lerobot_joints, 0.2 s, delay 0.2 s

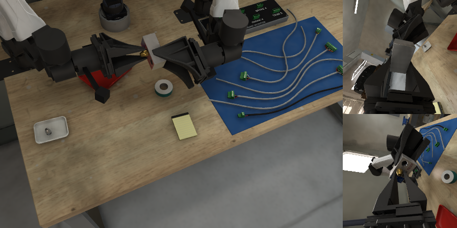R joints 21 -7 150 -50 22 -116, 343 -38 1016, 1 100 -2, 39 -2 -92, 19. L joints 22 17 130 -61 23 113, 351 -4 1007, 2 -100 2, -35 -3 -94, 40. Camera 777 -190 1540, -44 25 -86, 42 91 4
{"right_j1.pos": 20.9, "right_j2.pos": -6.7, "right_j3.pos": 150.1, "right_j4.pos": -50.1, "right_j5.pos": 21.7, "right_j6.pos": -115.9, "right_grip.pos": 26, "left_j1.pos": 22.1, "left_j2.pos": 17.3, "left_j3.pos": 130.1, "left_j4.pos": -60.8, "left_j5.pos": 23.2, "left_j6.pos": 113.5, "left_grip.pos": 53}

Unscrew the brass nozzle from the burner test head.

{"right_j1.pos": 21.0, "right_j2.pos": -6.6, "right_j3.pos": 150.3, "right_j4.pos": -49.6, "right_j5.pos": 21.2, "right_j6.pos": -113.6, "right_grip.pos": 56, "left_j1.pos": 22.2, "left_j2.pos": 17.3, "left_j3.pos": 130.0, "left_j4.pos": -60.4, "left_j5.pos": 23.1, "left_j6.pos": 111.1, "left_grip.pos": 40}
